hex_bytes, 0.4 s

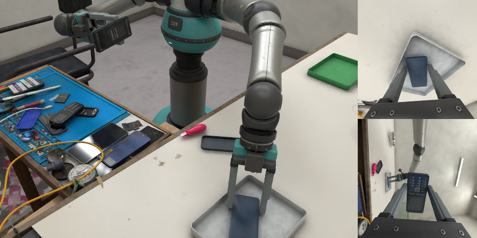R -171 338 833, 80 -16 -58, -14 -99 8, 55. L 140 553 422, -6 95 -30, 97 -1 -23, 56. Camera 606, 0 61 79, 100 0 0

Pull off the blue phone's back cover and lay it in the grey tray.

8008008008008008006E680680681C800800800567
